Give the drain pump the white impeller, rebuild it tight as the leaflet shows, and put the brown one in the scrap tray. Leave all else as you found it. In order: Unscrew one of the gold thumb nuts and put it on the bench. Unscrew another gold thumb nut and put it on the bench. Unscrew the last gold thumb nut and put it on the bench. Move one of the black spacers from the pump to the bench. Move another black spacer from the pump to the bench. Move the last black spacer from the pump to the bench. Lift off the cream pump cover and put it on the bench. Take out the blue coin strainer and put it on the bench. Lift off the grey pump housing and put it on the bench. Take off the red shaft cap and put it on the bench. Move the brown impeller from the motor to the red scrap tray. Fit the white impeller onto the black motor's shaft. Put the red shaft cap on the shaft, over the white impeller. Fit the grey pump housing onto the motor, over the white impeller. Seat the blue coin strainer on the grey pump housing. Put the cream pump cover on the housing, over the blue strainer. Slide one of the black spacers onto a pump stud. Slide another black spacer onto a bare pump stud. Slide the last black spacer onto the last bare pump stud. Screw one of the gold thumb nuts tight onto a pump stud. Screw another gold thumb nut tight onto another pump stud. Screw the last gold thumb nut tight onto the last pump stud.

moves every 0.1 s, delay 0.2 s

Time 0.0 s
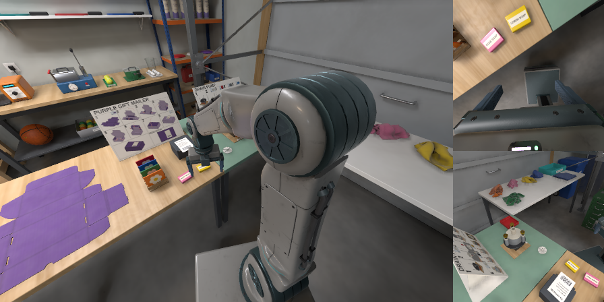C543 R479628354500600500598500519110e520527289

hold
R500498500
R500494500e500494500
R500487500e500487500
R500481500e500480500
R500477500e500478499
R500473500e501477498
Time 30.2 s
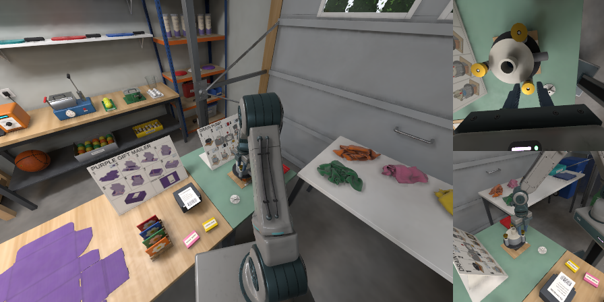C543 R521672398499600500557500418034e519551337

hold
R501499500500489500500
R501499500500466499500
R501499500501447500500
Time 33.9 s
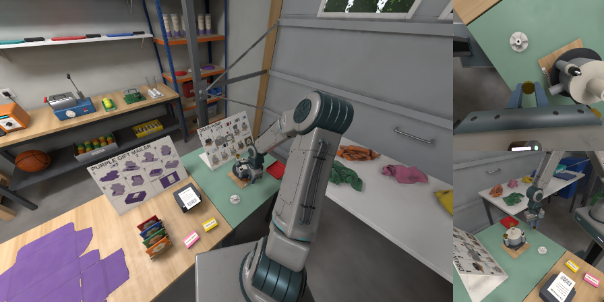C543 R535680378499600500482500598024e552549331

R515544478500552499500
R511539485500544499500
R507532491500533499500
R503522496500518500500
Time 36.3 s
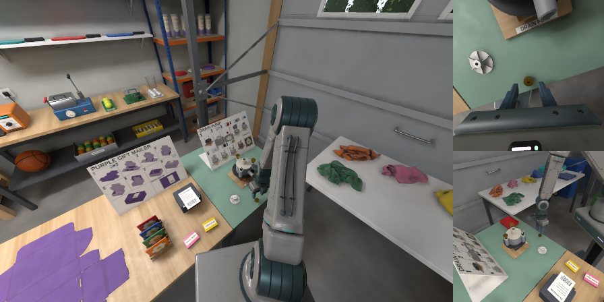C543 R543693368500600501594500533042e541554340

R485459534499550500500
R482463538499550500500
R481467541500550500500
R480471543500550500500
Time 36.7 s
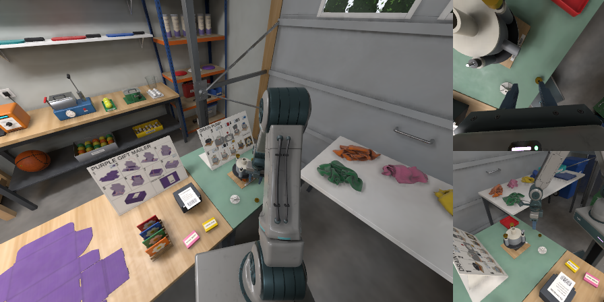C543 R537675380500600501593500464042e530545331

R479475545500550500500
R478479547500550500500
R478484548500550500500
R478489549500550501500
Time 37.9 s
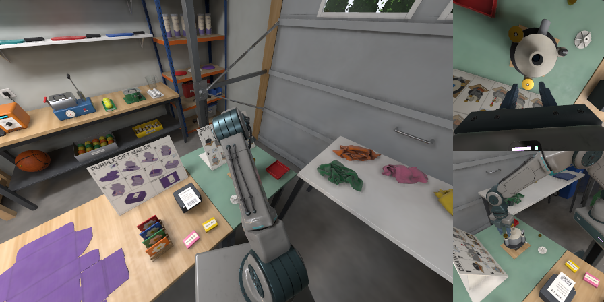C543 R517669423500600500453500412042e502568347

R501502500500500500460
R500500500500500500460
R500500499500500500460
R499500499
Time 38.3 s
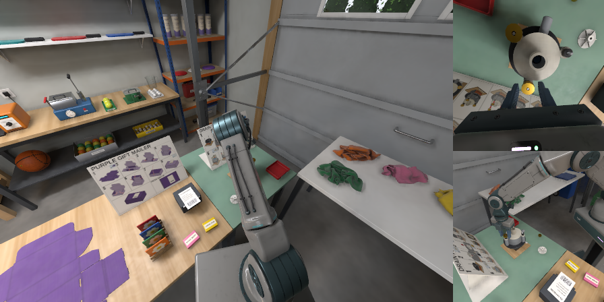C543 R517672423500600501453501412026e502570349

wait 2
R499500499500477500500
R499500499500453500500
R499500499500440500500
R500500499500439500500
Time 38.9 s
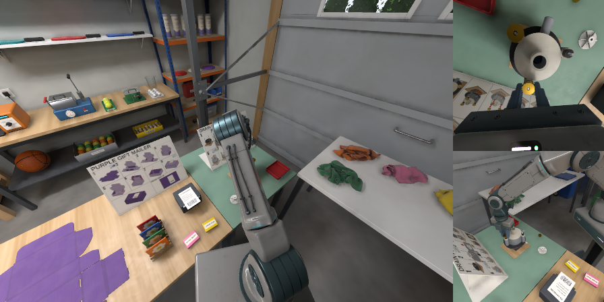C543 R517672423500600501461501408024e503570349

R500500499500439500500
R500500499500439500500
R499499499500440500500
R499499499500440500500
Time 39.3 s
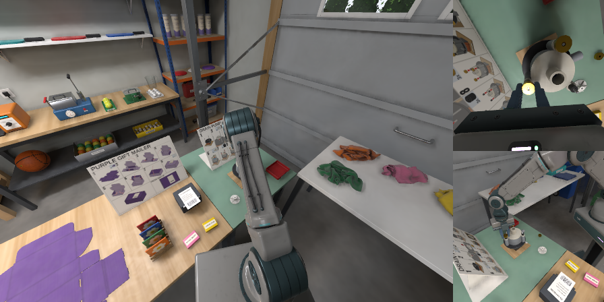C543 R517672423500600501542501409024e510567349

R499499499500440500500
R499499500500439500500
R499499500501439500500
R499499500501439500500
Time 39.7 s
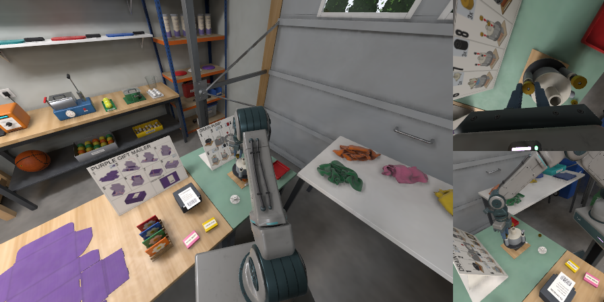C543 R517672423500600500596500471024e518566350

R499499500501440500500
R499499500500440500500
R499499500501440500500
R499499500501440500500
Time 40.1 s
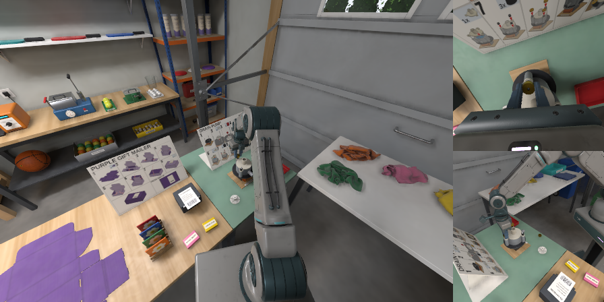C543 R517672423500600500585500552024e525566350

R499499500501440500500
R499499500501440500500
R499498500501440500500
R499498500501440501500
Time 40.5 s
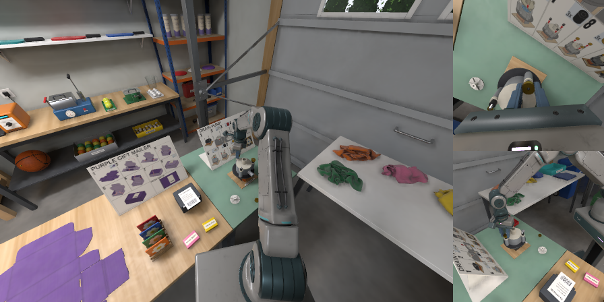C543 R517673423500600500518500598024e533567351

R499498500501441501500
R499498500501441501500
R499498499501440501500
R499498499501444501500
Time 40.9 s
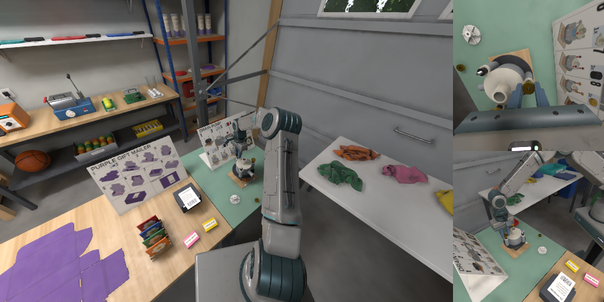C543 R517673423500600500439500579024e541569352

R500498499501463501500
hold
hold
hold
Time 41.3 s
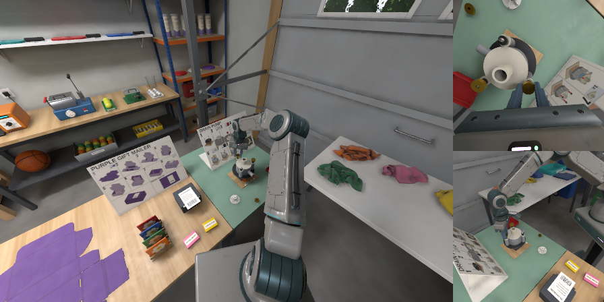C543 R517673423500600500402500518024e547572352

R500499499500500500500
hold
hold
hold
R500500500500500500500
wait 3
R500500500500500500510
hold
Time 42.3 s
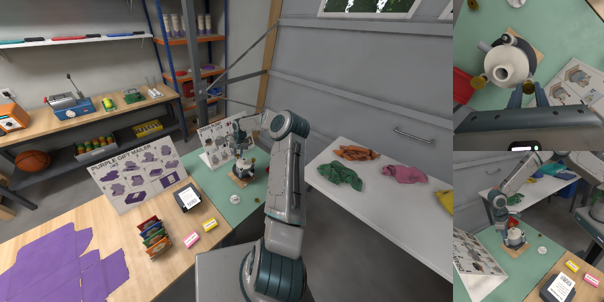C543 R517673423500600500401500515024e547572353

hold
hold
R500499499500506500500
R500499499500528501500
R500498500500550501500
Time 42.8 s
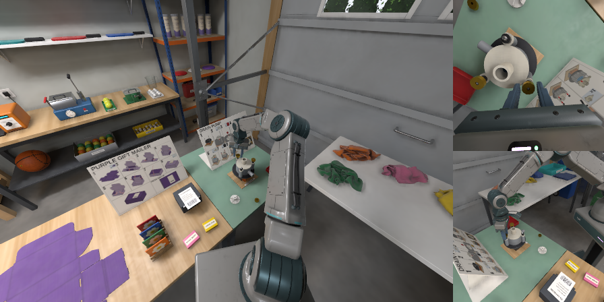C543 R517673423500600500401500515034e547572353

R500499500500562500500
R499499500499564500500
R500500499499564500500
R501500500499564500500
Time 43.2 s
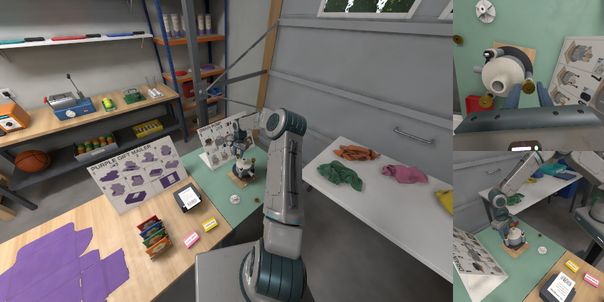C543 R517672423500600501426499567034e543569352

R500500500499564500500
R500500500499564500500
R500500500500563500500
R500500500500563500500
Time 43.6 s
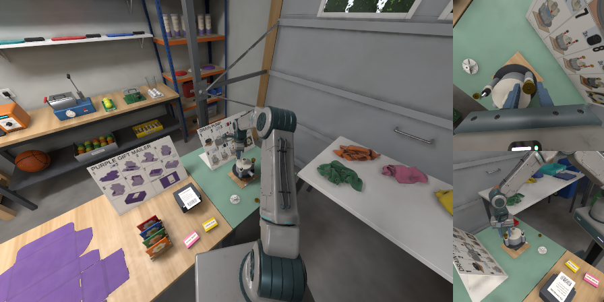C543 R517672423500600500506500600034e535567351

R500500500499564500500
R500500500499564500500
R500500500499564500500
R500500500500563500500
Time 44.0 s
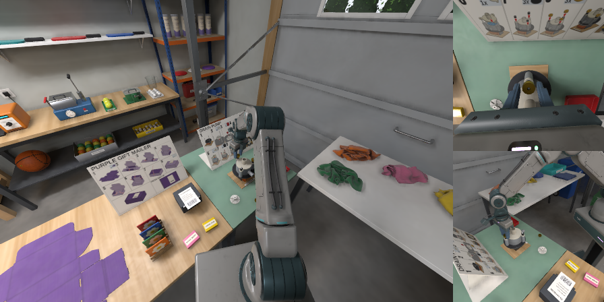C543 R517672423500600501582500557034e526565350

R500500500500563500500
R500500500499564500500
R500500499499564501500
R500501500500564500500
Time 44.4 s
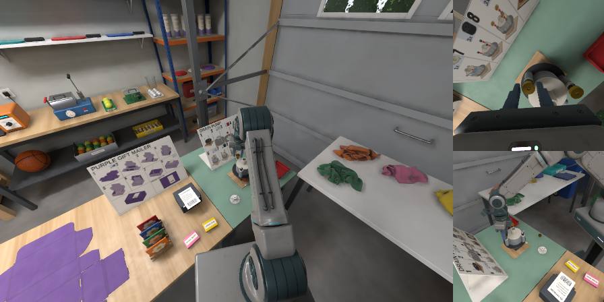C543 R517672423500600501596500472034e518566350

R501500500500563500500
R500500500500563500500
R500500500500564500500
R500501499500564500500
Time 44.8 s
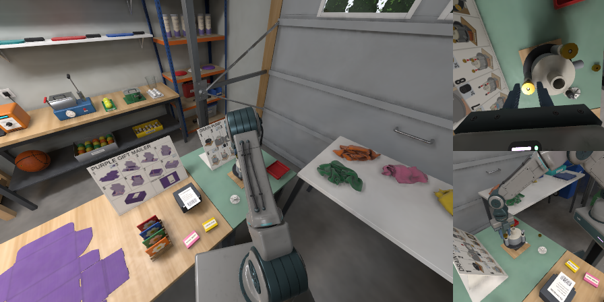C543 R517672423500600500538500408034e510567349

R500500500500564500500
R500500500500558501500
R500500500500536500500
R501500500500514500466
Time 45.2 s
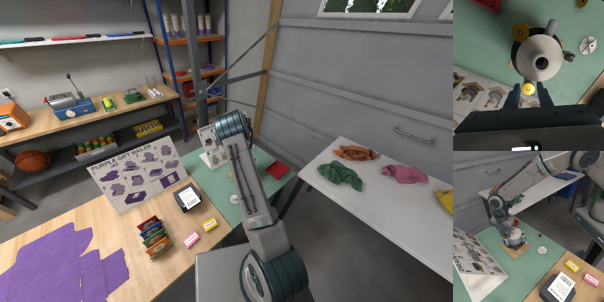C543 R517672423500600501451501413034e502570349

hold
hold
hold
R500500500500494500500
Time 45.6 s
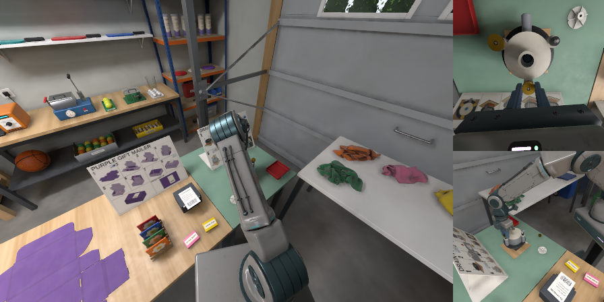C543 R517672423500600501426500433025e499571348

R500500500500472500500
R500500500500450500500
R500500500500439500500
R500499500500437500500
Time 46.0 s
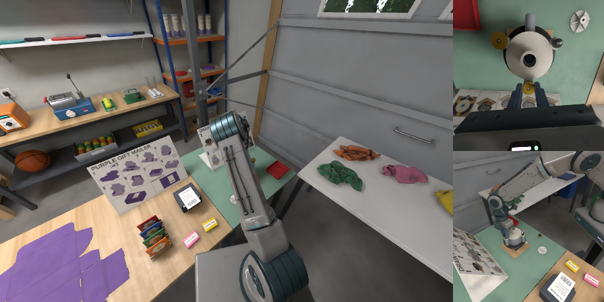C543 R518672423500600501437500423024e501571349

R500499500501436500500
R500499499501436500500
R500499499501436500500
R500499499501436500500
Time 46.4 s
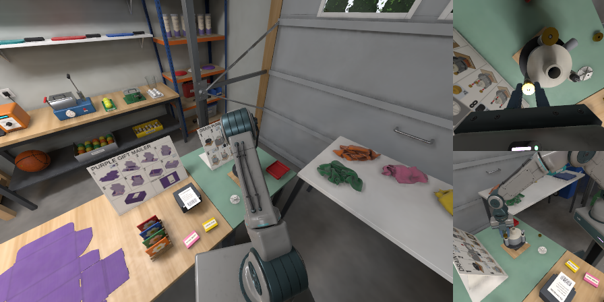C543 R517672423500600500519500402024e508568349

R500499499501436500500
R500499499501436500500
R500499499500436500500
R500499499500437500500
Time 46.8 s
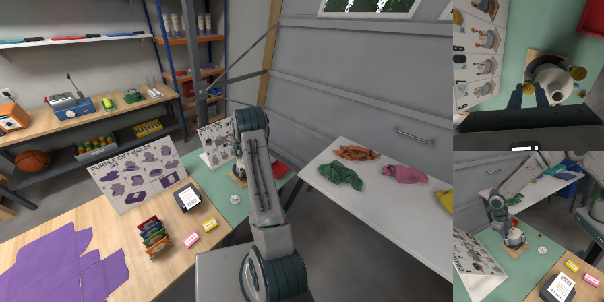C543 R517672423500600501589500454024e516566350

R500499499500437500500
R500499499501436500500
R500499499501436500500
R500498499501436500500
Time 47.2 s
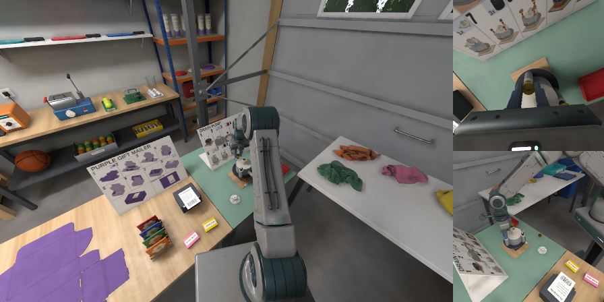C543 R517672423500600500592500540024e525566350

R500498499500436500500
R500498499501436500500
R500498500501436500500
R500498500501437500500
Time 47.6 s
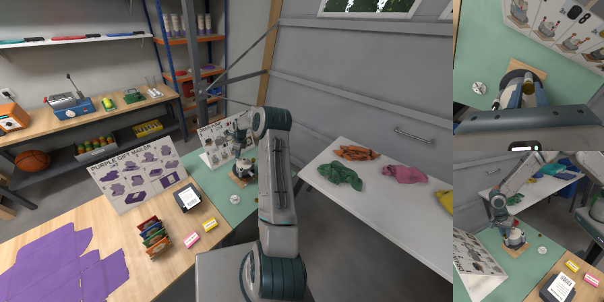C543 R517672423500600500526500597024e533567351

R500498500501437500500
R500498500501436500500
R500498500502436500500
R500498500502442501500
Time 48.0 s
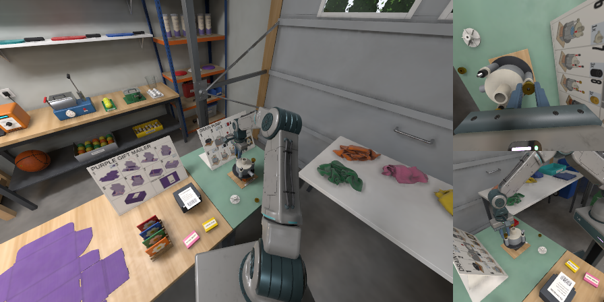C543 R517672423500600500441500581024e541569352

R500498500501464501500
R500498500500486501500
hold
hold
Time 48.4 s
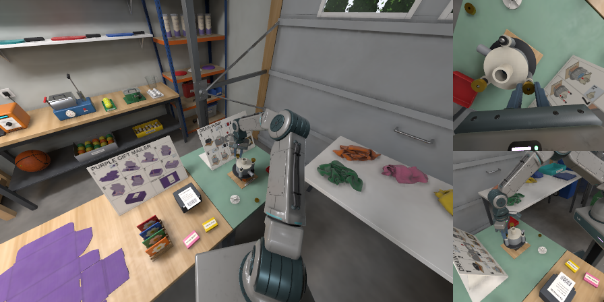C543 R517672423500600500402500518024e547572352

R500500500500500500500
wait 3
R500500500500500500510
hold
hold
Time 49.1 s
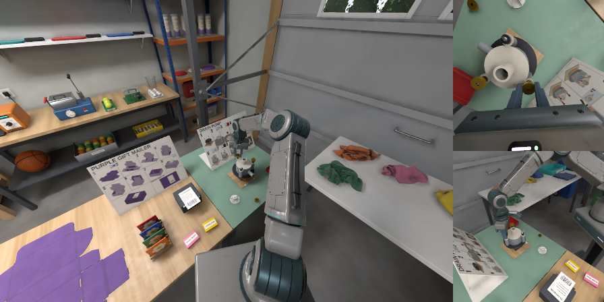C543 R517672423500600500401500516024e548572353

hold
R500500499500503500500
R500499500500523501500
R500498500500546501500
R500498500500560500500
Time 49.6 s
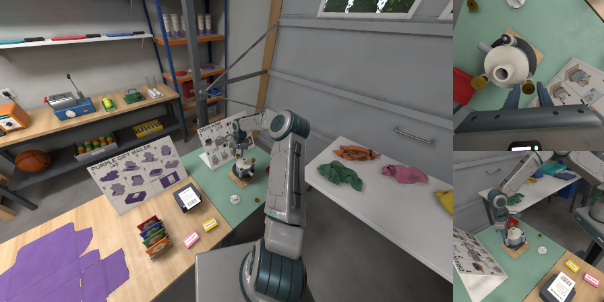C543 R517672423500600500402500518034e547572352

R500499500499563500500
R500500500499564500500
R500500500499564500500
R499500500499564500500
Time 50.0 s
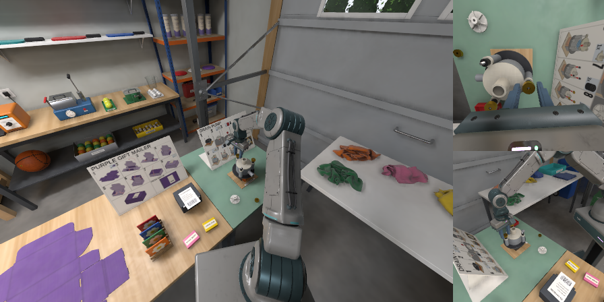C543 R517672423500600501439499579034e541569352

R500500500499563500500
R500500500500563500500
R500500500500564500500
R500500499499564500500
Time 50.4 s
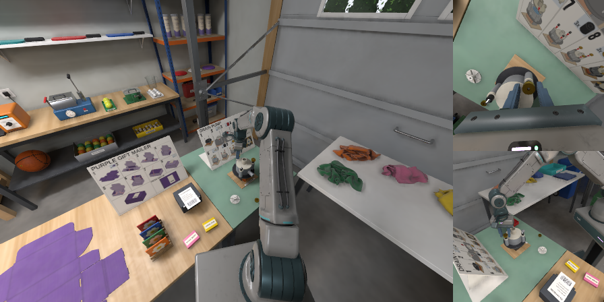C543 R517672423500600500524500597034e533567351

R500500500499564500500
R500500500499563500500
R500500500500563500500
R501500500500564500500
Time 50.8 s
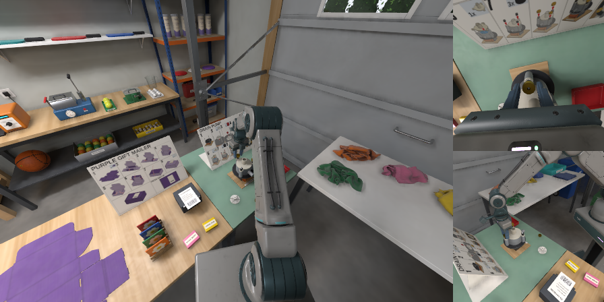C543 R517672423500600500591500542034e525565350

R501500500500564500500
R500500500499564501500
R500501499499563501500
R500501500500563500500
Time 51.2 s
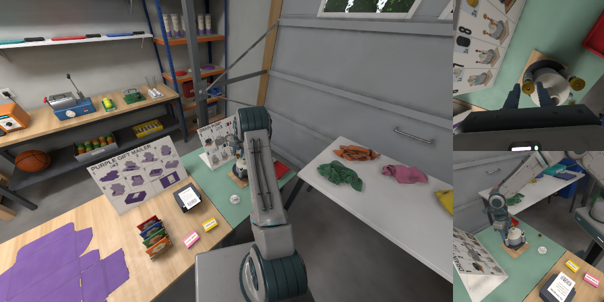C543 R517672423500600501589500455034e516566350

R500500500500564500500
R500499500500564500500
R501500499499564500500
R500501500499563500500
